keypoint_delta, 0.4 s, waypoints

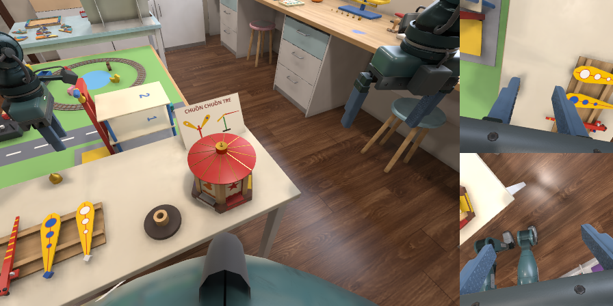R 272 247 314, -1 100 0, 100 1 2, 110. L -408 361 385, 0 100 -2, 43 -2 -90, 42. Base. Camera 1261, 0 73 68, 100 0 0

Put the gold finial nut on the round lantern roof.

R500500500 L386600504500500502500499502 B500500500
